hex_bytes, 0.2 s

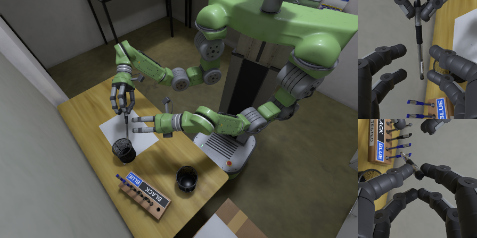R -242 523 416, 0 41 -91, -24 -89 -39, 7, tips 18 -12 146, 18 11 146, -18 6 147, -18 -6 147. L -171 534 353, -93 33 18, 38 77 52, 27, tips 18 22 147, 18 -21 146, -18 -22 147, -18 21 146. Base. Camera 805, -3 82 58, 100 4 0

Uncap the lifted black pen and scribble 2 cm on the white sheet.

800800800800800800FFF800800800800800800800800800800800800800800800800800800C8E800800800800800800800800800800800800800800800
